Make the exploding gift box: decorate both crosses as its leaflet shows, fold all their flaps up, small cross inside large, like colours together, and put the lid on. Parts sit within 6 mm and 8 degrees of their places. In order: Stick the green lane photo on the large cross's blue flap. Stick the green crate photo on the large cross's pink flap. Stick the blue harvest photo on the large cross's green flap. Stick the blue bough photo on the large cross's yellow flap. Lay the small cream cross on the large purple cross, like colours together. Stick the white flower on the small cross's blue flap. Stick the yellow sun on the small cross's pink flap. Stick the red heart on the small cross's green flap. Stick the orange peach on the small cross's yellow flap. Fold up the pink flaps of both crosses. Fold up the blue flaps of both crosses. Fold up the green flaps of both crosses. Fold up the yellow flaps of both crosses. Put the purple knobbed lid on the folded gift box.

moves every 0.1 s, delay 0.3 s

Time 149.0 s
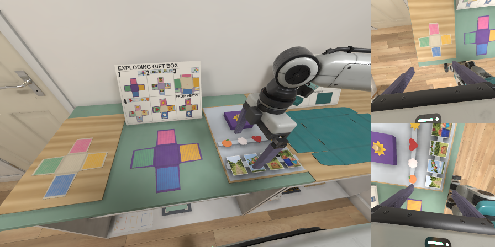C545 R551591316499600500514500401128e620520286 L372542286504600508598494517128e375497207 E490545

L476529488503508497500e491527487
L480533490503509496500e491529491
L485536494503511496500e492530495
L491539499503513497500e492532500
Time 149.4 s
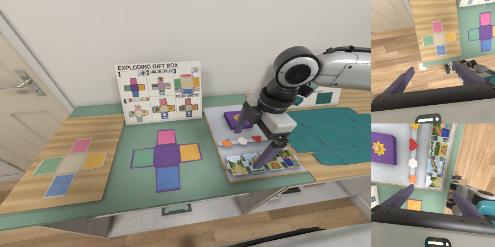C545 R551591316499600500514500401128e620520286 L359552279510598514599488508128e371509200 E490545

L496539504502515497500e492533506
L501539509502518498500e493531510
L505538514503519499500e493529513
L509535518503520500500e495526518
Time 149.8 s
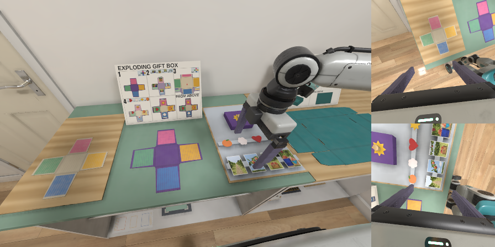C545 R551591316499600500514500401128e620520286 L353568278520597517598482489128e367523200 E490545

L512531521503522501500e496522523
R500500500e500499499 L514527523502523502500e497518525
Re499497500 L515522525502523503500e499513527
L516518528503525505500e499509529
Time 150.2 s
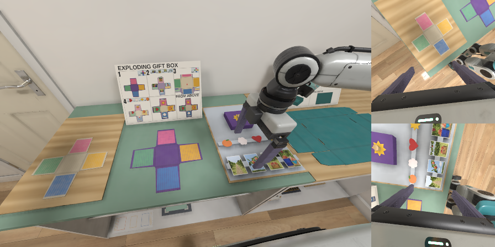C545 R551591316500600500514500401128e620520286 L356585285526595514589481459128e365535208 E490545

L514514527503524506500e500504529
L511509525502522506500e501499527
L509505523502521507500e502496526
L508502521502520508500e503497523
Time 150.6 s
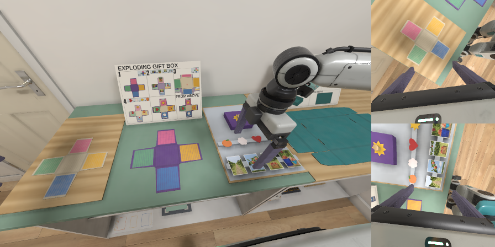C545 R550591316500600500514500401128e620520286 L363594296525597507569487428128e364539220 E490545

L506500519501518508500e503494522
L503498518500516508500e503491520
L501495516501515508500e503492517
Re500500500 L500494513501513507500e504491514
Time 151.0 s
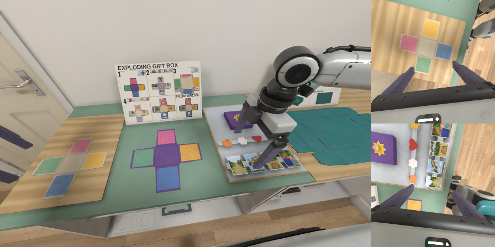C545 R550591316500600500514500401128e620520286 L367596306516599502543495410128e366538232 E490545

L500495511500510506500e504490511
L499495509500508505500e503493509
L499496506500506504500e502495505
L499497504500504502500
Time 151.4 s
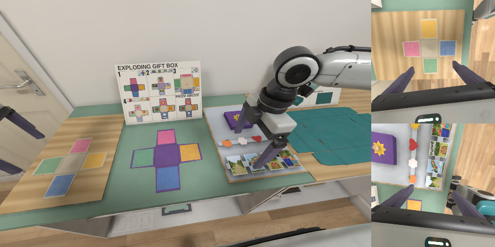C545 R551591316500600500514500401128e620520286 L367594313505600500522499403128e367533238 E490545

L500499502500502501500
hold
L500500500
hold
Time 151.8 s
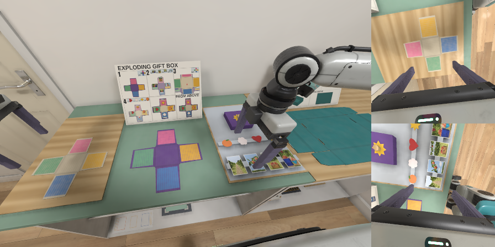C545 R550591316500600500514500401128e620520286 L366592315500600500514500401128e368532240 E490545

hold
R500492500500500500466 L500492500500500500472
R500486500 L500486500
R499491499
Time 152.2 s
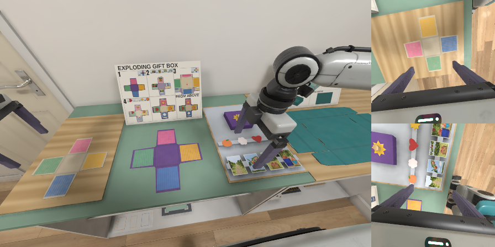C545 R551591316500600500514500401128e620520286 L366592315500600500514500401128e368532240 E490545

R499503499500500499500 L500503501
R499521500 L500520501
R500536500 L500535500500499500500
R500545500 L500545500
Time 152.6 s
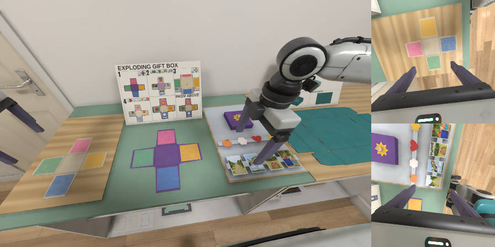C545 R550588315500600500514500401095e619519286 L366590315500600500514500401100e368531241 E490545

R500548500e498513506 L500548500
R500537500 L500537500
R500522500 L500522500
R500510500 L500510500
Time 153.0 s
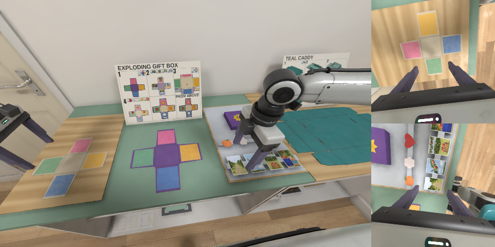C545 R550607315501600499514499401094e618524289 L366608315500600500515500401100e368537241 E490545

hold
hold
hold
R500500500
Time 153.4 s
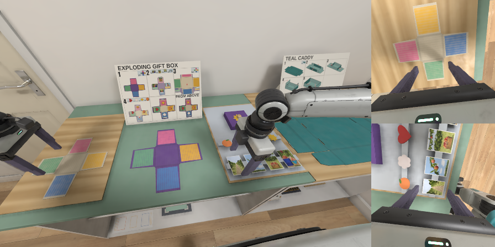C545 R550613315500600500514500401094e618526290 L366614315500600500515500401100e368539241 E490545

R500501500
R500508499
R501516499
R501518499
R500516499
R500509500
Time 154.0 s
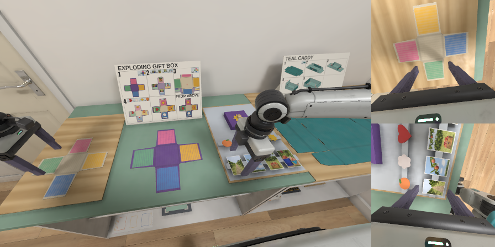C545 R550615315500600500514500401094e618528290 L366614315500600500515500401100e368539241 E490545

hold
R500500500
hold
R500500500500501500482
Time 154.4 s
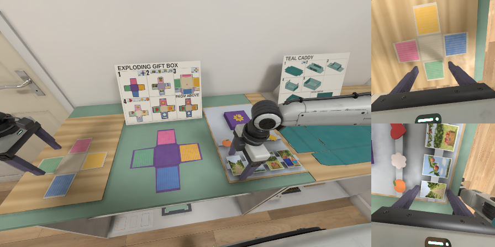C545 R550621315500600500514500401094e617529291 L366614315500600500515500401100e368539241 E490545

hold
hold
hold
hold
hold
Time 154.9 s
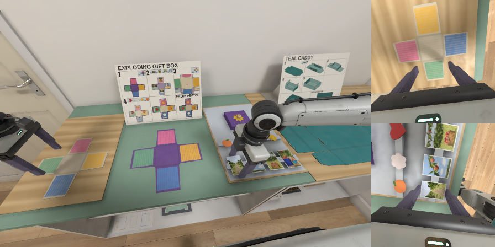C545 R550621315500600500513500401080e617530291 L366614315500600500515500401100e368539241 E490545

R500500500501499500490
hold
R500500500500500500503
hold
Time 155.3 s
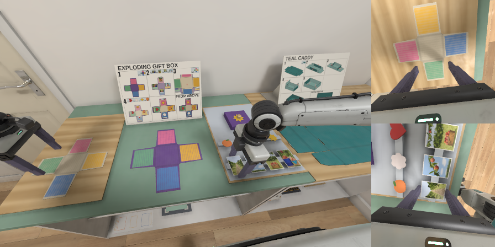C545 R550621315500600501514500401070e617530291 L366614315500600500515500401100e368539241 E490545

hold
hold
hold
hold
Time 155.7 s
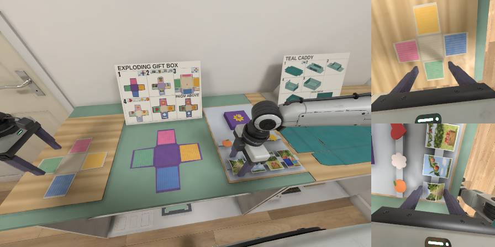C545 R550621315500600501514500401073e617530291 L366614315500600500515500401100e368539241 E490545

R500497500
R500493500
R499488500500499500500
R497485499500496500500
R489487498500486500500e493491506
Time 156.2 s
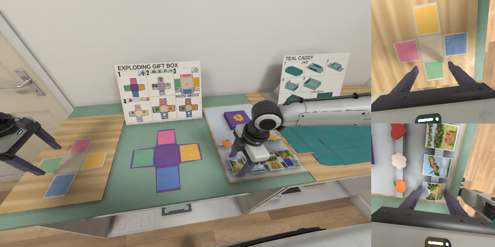C545 R550620315500600500514500401073e618529291 L366614315500600500515500401100e368539241 E490545

R480491497500475500500e485490514
R475495496499468499500
R473498496499465500500
R472499496500464500500
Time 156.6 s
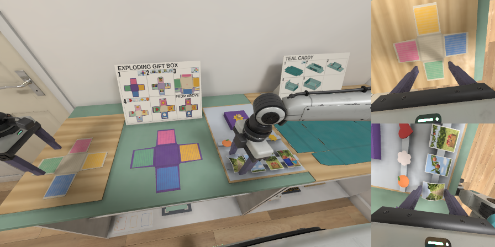C545 R547614315500600501529501404073e614526293 L366614315500600500515500401100e368538241 E490545

R472499496500464500500
R472498496500464500500e474496517
R472499495500463500500e475493515
R471499495500463501500 Le500498501
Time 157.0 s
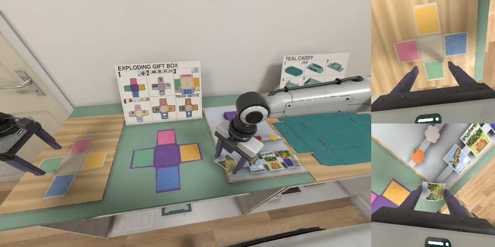C545 R535613313501600500575500433073e604525302 L366614315500600500515500401100e368539241 E490545

R472498496500464500500
R472498496500464500500
R472499495500464500500
R472499496500464500500
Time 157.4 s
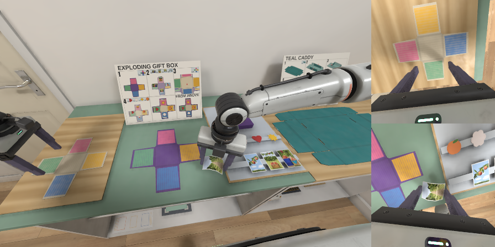C545 R522613310500600500599500484073e592523308 L366614315500600500515500401100e368538241 E490545

R472499496500464500500
R472500496500464500500
R472501496500463500500e473501506
R473503496500463500500e474502505
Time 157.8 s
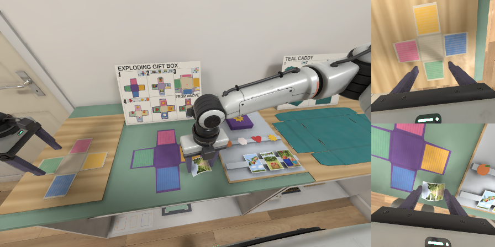C545 R510612308501600501592499539073e579524313 L366614315500600500515500401100e368538241 E490545

R473505496500464500500e472503504
R472507496500464501500
R473507496500464501500
R474506496500465500500
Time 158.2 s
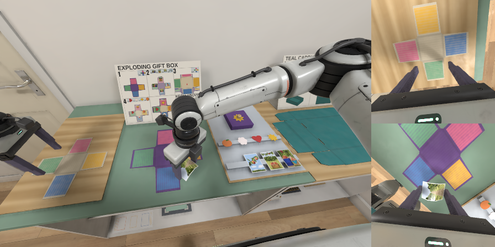C545 R497613306501600500556499583073e566524315 L366614315500600500515500401100e368538241 E490545

R477506496500469500500
R483505497500477500500
R490503499500486501500
R495501500500493501500
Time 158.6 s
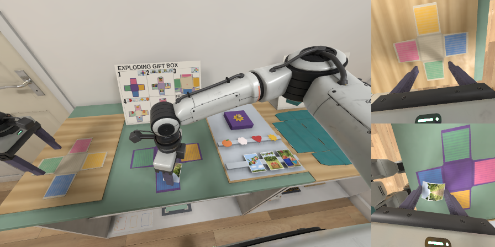C545 R485616304501600500505500600073e555528316 L366614315500600500515500401100e368538241 E490545

hold
hold
hold
R502507499501502500500e500499500
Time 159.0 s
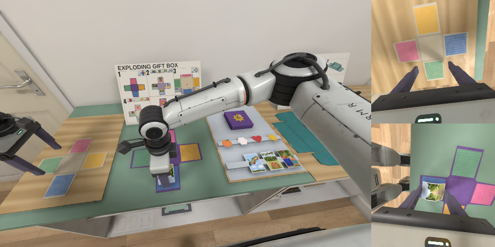C545 R481617304500600500486500599073e553529316 L366614315500600500515500401100e368538241 E490545

R504514499501504500500
R503516499
R502514500500501500500
R501508500
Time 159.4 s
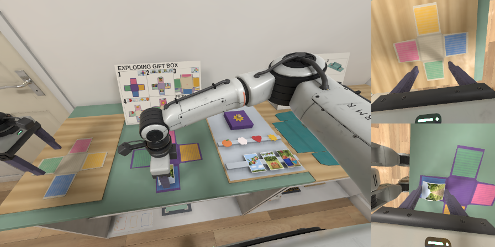C545 R482620304500600501489499599073e553530316 L366614315500600500515500401100e368538241 E490545

hold
hold
R500500500500500500521
hold
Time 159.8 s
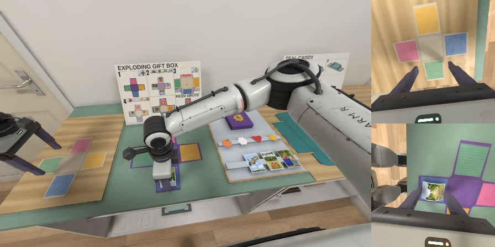C545 R483624304500600501490499599073e553532316 L366614315500600500515500401100e368538241 E490545

hold
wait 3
R500499501
R499496506
R499493514501500500500
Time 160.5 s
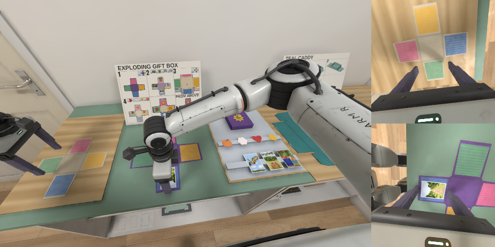C545 R483624304500600501490499599094e553532316 L366614315500600500515500401100e368538241 E490545

R498495525502500500500
R497498531502500501500
R498502524502500501500
R499504512
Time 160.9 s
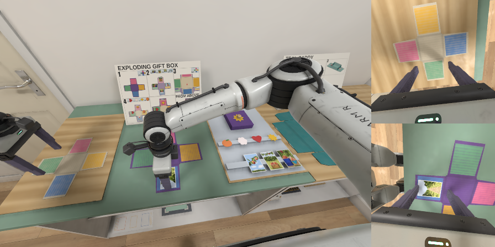C545 R482622310500600502490498599094e553532316 L366614315500600500515500401100e368538241 E490545

R499505503
R499505501
Re498499500
hold
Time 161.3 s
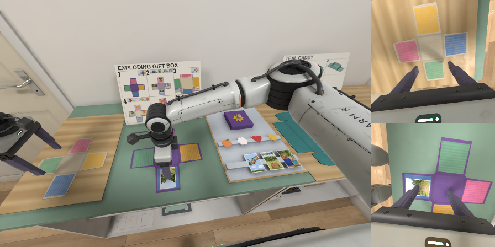C545 R481623317499600504490496599094e553533316 L366614315500600500515500401100e368538241 E490545

hold
hold
R500493500
R502483500
